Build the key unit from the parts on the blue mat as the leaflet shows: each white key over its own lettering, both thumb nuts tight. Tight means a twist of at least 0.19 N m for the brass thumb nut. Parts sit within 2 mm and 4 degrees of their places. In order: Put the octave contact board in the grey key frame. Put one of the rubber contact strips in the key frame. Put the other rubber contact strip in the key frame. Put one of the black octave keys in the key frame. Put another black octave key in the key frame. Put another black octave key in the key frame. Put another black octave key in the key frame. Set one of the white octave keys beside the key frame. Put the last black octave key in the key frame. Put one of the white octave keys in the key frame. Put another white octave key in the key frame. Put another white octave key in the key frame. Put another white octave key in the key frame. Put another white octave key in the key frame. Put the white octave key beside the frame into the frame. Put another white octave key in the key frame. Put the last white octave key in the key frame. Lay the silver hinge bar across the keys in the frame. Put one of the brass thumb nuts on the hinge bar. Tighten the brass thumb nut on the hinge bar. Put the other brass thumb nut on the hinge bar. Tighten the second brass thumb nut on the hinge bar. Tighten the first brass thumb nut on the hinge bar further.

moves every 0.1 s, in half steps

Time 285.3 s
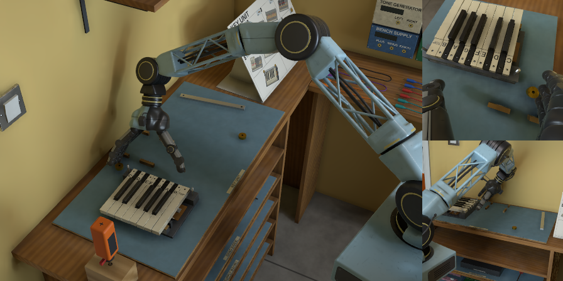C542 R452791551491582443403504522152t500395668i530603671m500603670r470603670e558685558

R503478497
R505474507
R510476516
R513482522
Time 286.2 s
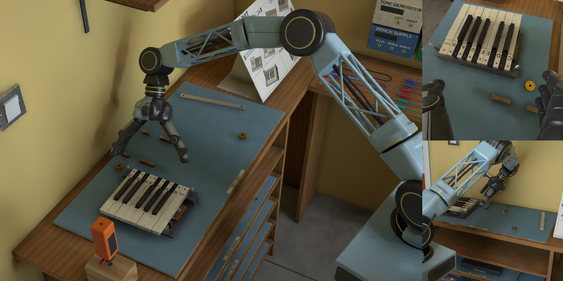C542 R454785555491582443403504522152t500395668i530603671m500603670r470603670e560682558

hold
Rt500502501i500503498m500499501r500503499
Rt500506504i500510495m500495504r500510495
Rt500510506i500517490m500491506r500512494
Rt500511507i500513492m500489506r500513491
Ri500510493r500509493
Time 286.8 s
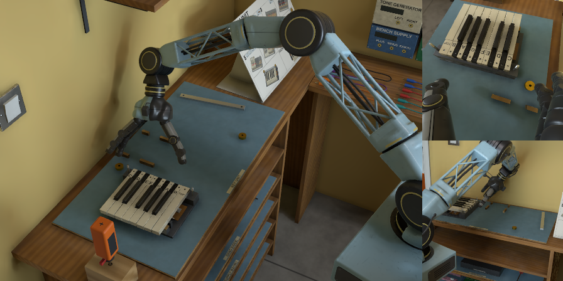C542 R454785555491582443403504522152t500402673i530618663m500595676r470615664e560682558

Ri500507494r500508494
Rm500498501r500507495
Rr500504497
Rt500502500m500497501
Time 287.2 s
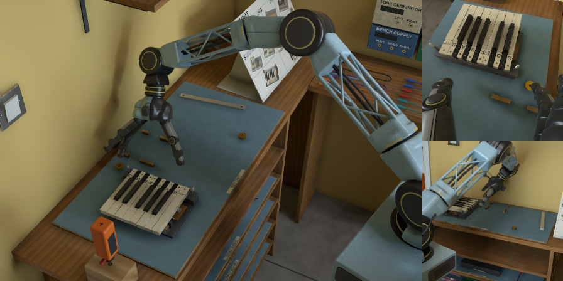C542 R454785555491582443403504522152t500407676i530624657m500591678r470625657e560682558

R503500503500498500500t500505500m500494500
R505500507502496501500t500508500m500491500
R508500515503494503500t500510500m500490500
R511498520506492505500t500511500m500490500
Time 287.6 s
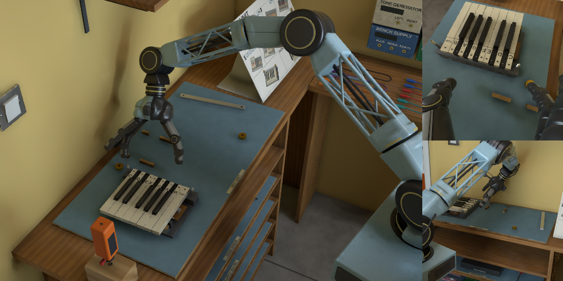C542 R455785557492582443402503520142t500415676i530625657m500581678r470624657e561682558

R516498530508488507500t500509500m500489500e516498512
R520498535509484511500t500508500m500489500
R523500547511480512500t500506499m500489500
R528498553514478512500t500506499m500489500
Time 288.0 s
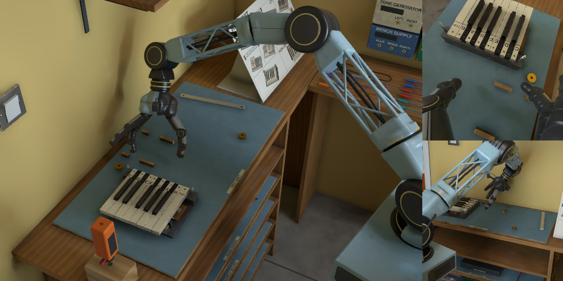C542 R459785564492585448401496509119t500425676i530625657m500568678r470624657e564681561

R533498560515474513500t500507499m500489500
R536498566517470514500t500508500m500489500
R539498571518468513500t500509500m500489500
R539498571518466513500t500509500m500488499
